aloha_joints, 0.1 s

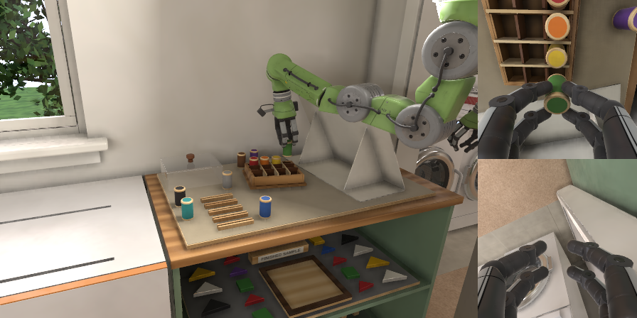R joints -9 37 36 26 158 101 54, 709 -53 81, 22 20 -96, -27 95 14, 24, tips 18 -20 147, 18 20 147, -18 20 147, -18 -20 147. L joints 56 13 73 22 128 149 -88, 387 582 137, 8 -16 -98, 90 43 0, 10, tips 19 12 147, 18 -14 147, -18 -14 147, -18 14 147. Torso joints 657. Base. Camera -746 435 494, 90 26 -35, 28 -96 1
[0.977, 0.229, 1.275, 0.391, 2.243, 2.601, -1.539, 0.08, 0.019, 0.012, 0.147, 0.018, -0.014, 0.147, -0.018, -0.014, 0.147, -0.018, 0.014, 0.147, -0.163, 0.642, 0.627, 0.454, 2.755, 1.769, 0.936, 0.19, 0.018, -0.020, 0.147, 0.018, 0.020, 0.147, -0.018, 0.020, 0.147, -0.018, -0.020, 0.147, 0.657, 0.000, 0.000, 0.000]

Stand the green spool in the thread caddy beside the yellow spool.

[0.977, 0.187, 1.220, 0.475, 2.292, 2.536, -1.491, 0.00, 0.019, 0.008, 0.146, 0.018, -0.008, 0.145, -0.018, -0.009, 0.145, -0.018, 0.010, 0.145, -0.163, 0.641, 0.634, 0.437, 2.762, 1.756, 0.940, 0.19, 0.018, -0.020, 0.146, 0.018, 0.020, 0.147, -0.018, 0.020, 0.147, -0.018, -0.020, 0.147, 0.659, 0.000, 0.000, 0.000]
